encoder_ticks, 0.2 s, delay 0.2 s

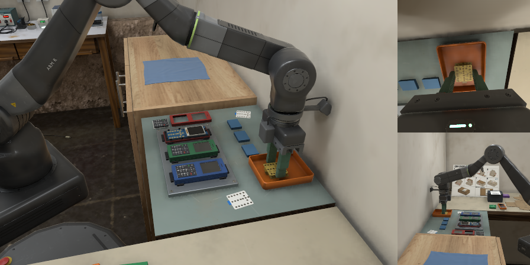R joints 47 55 54 0 72 -14, 456 -520 24, 0 0 -100, -54 -84 0, 41. Torso joints 322. Camera -47 -774 469, 59 59 -55, 70 -71 -1
2583,2672,2658,2047,2862,1889,41,322

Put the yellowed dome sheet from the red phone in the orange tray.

2583,2676,2664,2047,2852,1889,38,322
